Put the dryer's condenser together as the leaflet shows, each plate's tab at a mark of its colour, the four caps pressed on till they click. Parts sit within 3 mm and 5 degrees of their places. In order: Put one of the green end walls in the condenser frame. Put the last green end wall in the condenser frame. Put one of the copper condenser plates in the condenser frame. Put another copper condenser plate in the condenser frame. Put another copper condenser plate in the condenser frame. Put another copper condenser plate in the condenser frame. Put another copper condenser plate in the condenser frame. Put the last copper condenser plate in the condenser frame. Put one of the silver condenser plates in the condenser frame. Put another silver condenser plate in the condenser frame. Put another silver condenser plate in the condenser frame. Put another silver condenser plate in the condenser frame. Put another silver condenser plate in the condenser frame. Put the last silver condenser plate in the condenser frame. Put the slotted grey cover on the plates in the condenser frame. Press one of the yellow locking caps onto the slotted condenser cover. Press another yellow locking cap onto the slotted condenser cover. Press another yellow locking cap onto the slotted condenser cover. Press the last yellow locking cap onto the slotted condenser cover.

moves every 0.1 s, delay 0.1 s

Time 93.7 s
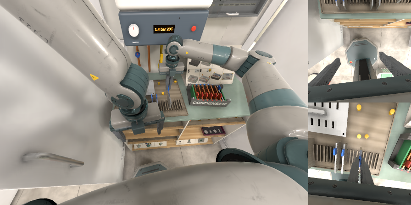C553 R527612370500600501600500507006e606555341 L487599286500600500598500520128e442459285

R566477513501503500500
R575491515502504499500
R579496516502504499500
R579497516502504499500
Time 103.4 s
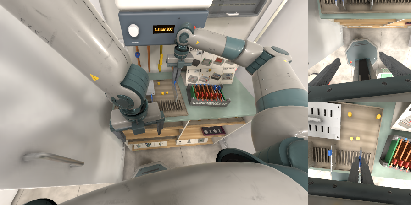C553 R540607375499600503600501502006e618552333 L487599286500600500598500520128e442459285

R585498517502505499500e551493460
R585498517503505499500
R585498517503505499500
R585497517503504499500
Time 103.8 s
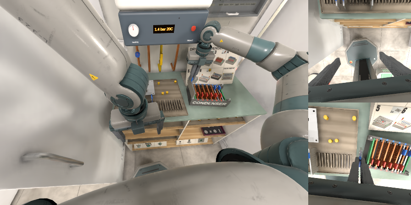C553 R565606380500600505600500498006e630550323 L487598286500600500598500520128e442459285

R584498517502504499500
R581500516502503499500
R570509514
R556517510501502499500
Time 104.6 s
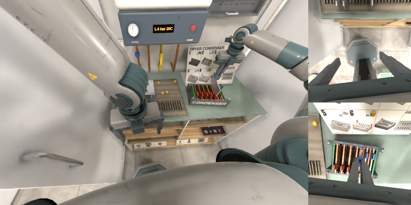C553 R608611388501600508600500492006e644551306 L487598286500600500598500520128e441459285

hold
hold
R499509499
R499519499
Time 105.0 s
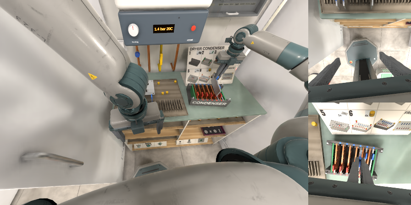C553 R608611388501600508600500492006e644551306 L487598286500600500598500520128e441459285

R499524499
R499522498
R499516496500500501500
R498512495499500501500
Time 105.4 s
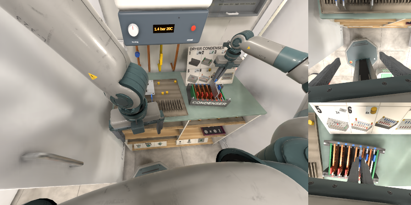C553 R608619388501600508600500492006e644553306 L487598286500600500598500520128e441459285

R499515497496500501500
R499521502493500500500e487506517
R499530503493500500500e486507518
R499535502495500500500e489509513
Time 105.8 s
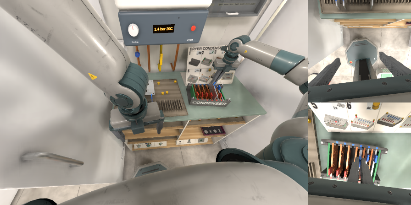C553 R608624388500600505600500492006e643554307 L487598286500600500598500520128e441459285

R499531500e494510506
R499523498
R499512498
R499505499
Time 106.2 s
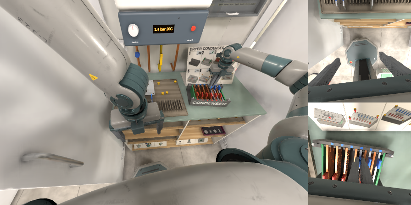C553 R608635388500600500600500492006e641557310 L487599286500600500598500520128e441459285

R499501499
hold
hold
R499500499500500500518
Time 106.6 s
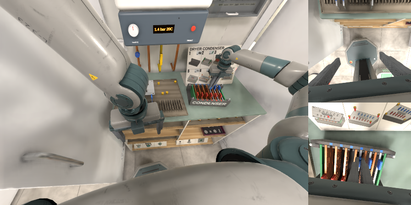C553 R608636388500600500600500492006e641558310 L487599286500600500598500520128e441459285

hold
hold
hold
R499488499
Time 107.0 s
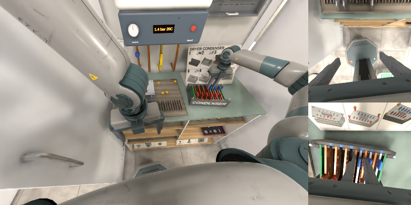C553 R608637388500600500600500492024e641558310 L487599286500600500598500520128e441459285

R499471498
R487461496
R466464491500499500500
R445475487500498500500
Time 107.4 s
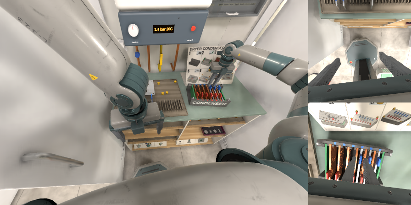C553 R606628388500600500600500492024e641556310 L487599286500600500598500520128e441459285

R431487485500497500500
R423493484500497500500
R421497482499497500500
R420498481499497500500
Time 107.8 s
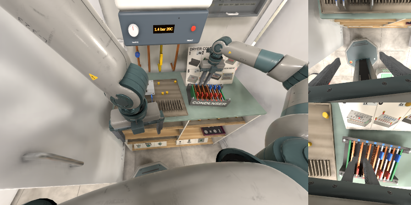C553 R581624383500600501600500495024e635556318 L487599286500600500598500520128e441459285

R420499481500497500500e466505532
R419499481500496500500
R419499481500496501500
R419499481499496501500
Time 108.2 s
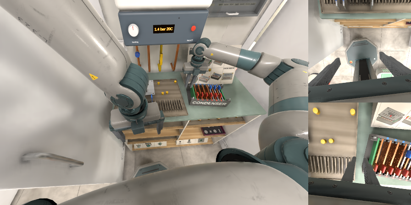C553 R557624379501600501600499499024e627558326 L487598286500600500598500520128e441459285

R419498481500496501500
R420498481500496500500
R420498481500497500500
R420499482500497500500
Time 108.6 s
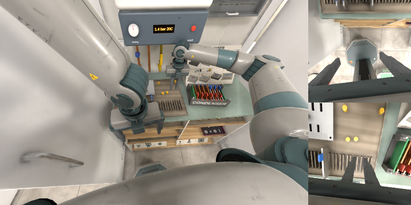C553 R531624374500600500600500503024e610560337 L487598286500600500598500520128e442459285

R420500482500497501500
R427505483
R438512485500498501500
R455515489
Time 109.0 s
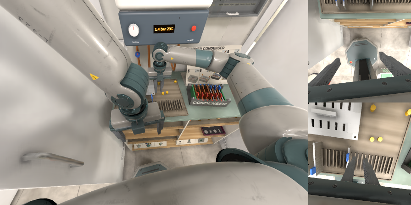C553 R506625369500600500600500506024e590562347 L487598286500600500598500520128e442459285

R474511493
hold
hold
hold
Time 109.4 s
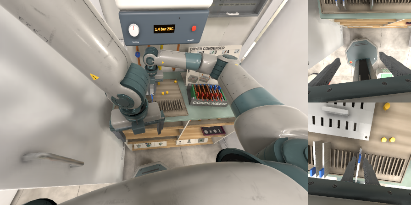C553 R497628367500600500600500507024e580565349 L487598285500600500598500520128e442459285

hold
R500508499
R500517498500500499500
R500522498
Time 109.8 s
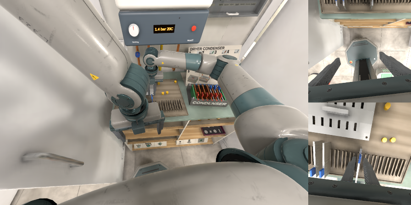C553 R497631367500600500600500507024e580567349 L487598286500600500598500520128e442459285

R500519498
R500512499
hold
hold
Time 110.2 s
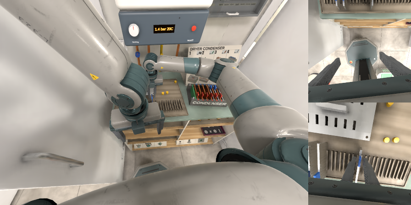C553 R497636367500600500600500507024e580569348 L487598286500600500598500520128e442459285

hold
R499499499501500500476
hold
hold
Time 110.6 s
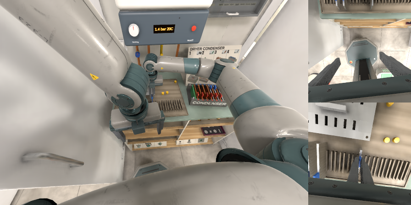C553 R497636367500600500600500507006e580569348 L487598286500600500598500520128e442459285

R499499499500500500500
hold
hold
R500482498
R500464498
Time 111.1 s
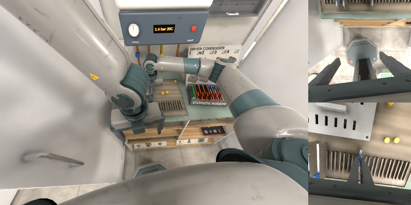C553 R497636367500600500600500507006e580569348 L487598286500600500598500520128e442459285

R500442499
R503430500
R519432504
R540444508500501500500
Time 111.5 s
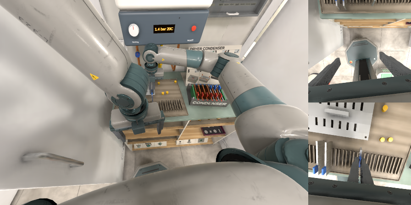C553 R498618367500600501600500507006e581558350 L487598285500600500598500520128e442459285

R562465513501502500500e554479486
R576481516501503500500e564488479
R583492517502504500500e568494473
R585497518502504500500e567495469
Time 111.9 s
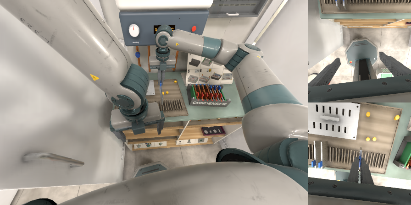C553 R518607371500600502600500505006e601553343 L487599286500600500598500520128e443459285

R585498518502504500500
R585497518502504499500
R585497518502504499500
R585498518503505499500
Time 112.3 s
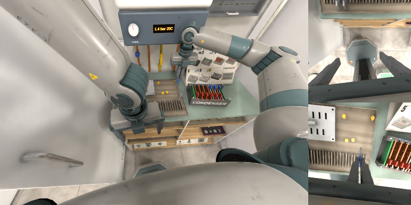C553 R546606377499600504600501500006e621551331 L487598286500600500598500520128e441459285

R586498518503505499500
R585498518503504499500
R585499518502504499500
R582501517502503500500
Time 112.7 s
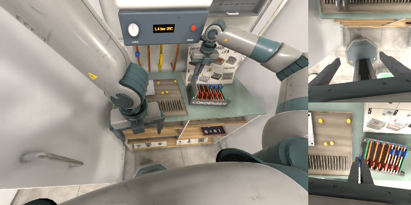C553 R571606383500600506600500496006e632551321 L487598286500600500598500520128e441459285

R571509515502503500500e524498472
R556516512
R535515507
R517509502
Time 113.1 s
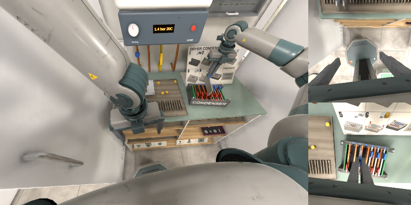C553 R597610388500600508600501492006e642551310 L487598286500600500598500520128e441459285

hold
R501499499500500499500
hold
R499498499
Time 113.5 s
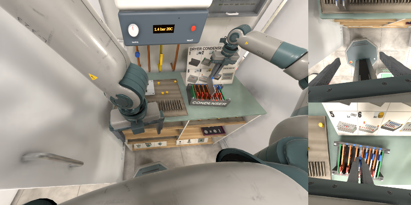C553 R600611388500600508600500492006e642551309 L487599286500600500598500520128e441459285

R499504499
R498514499
R498522499
R499523499
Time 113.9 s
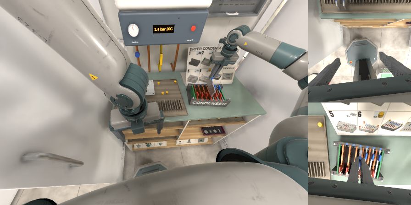C553 R600613389501600508600500492006e642551309 L487598286500600500598500520128e441459285

R499519497
R499513495500500500500
R499512495497500500500
R499518499493500500500
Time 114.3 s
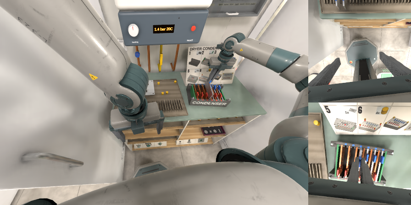C553 R600621388501600508600500492006e642554309 L487598286500600500598500520128e441459285

R499526502492500500500
R499534502494500500500
R499534501
R499528499
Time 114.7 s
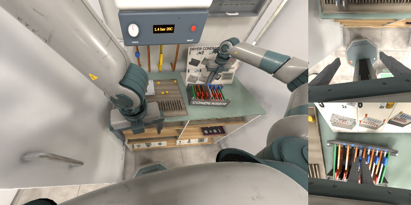C553 R600630389500600500600500492006e639558313 L487599286500600500598500520128e441459285

R499517499
hold
R499502499
hold
